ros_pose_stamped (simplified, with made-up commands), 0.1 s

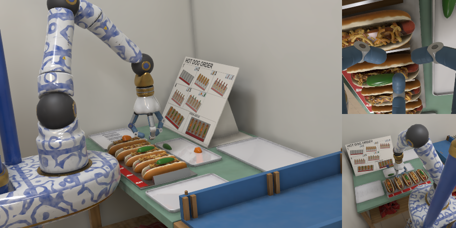R 396 146 72, 0 -1 -100, 75 -66 0, 34, tips 0 -26 133, 22 13 133, -22 12 133. Base. Camera -301 -1544 609, 41 88 -24, 89 -44 -9
pose: {position: {x: 0.3963, y: 0.1464, z: 0.0719}, orientation: {x: 0.910, y: 0.414, z: -0.004, w: 0.003}}
gripper: {position: 0.0343}
thumb: {thumb_x: 0.0000, thumb_y: -0.0257, thumb_z: 0.1325}
index: {index_x: 0.0217, index_y: 0.0126, index_z: 0.1328}
middle: {middle_x: -0.0215, middle_y: 0.0122, middle_z: 0.1325}
base: {forward: 0.0000, left: 0.0000, turn_left: 0.000}

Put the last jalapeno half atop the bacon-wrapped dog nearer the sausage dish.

pose: {position: {x: 0.4254, y: 0.1683, z: 0.0697}, orientation: {x: 0.959, y: 0.284, z: 0.000, w: 0.000}}
gripper: {position: 0.0354}
thumb: {thumb_x: 0.0000, thumb_y: -0.0260, thumb_z: 0.1327}
index: {index_x: 0.0223, index_y: 0.0129, index_z: 0.1331}
middle: {middle_x: -0.0221, middle_y: 0.0131, middle_z: 0.1332}
base: {forward: 0.0000, left: 0.0001, turn_left: 0.000}
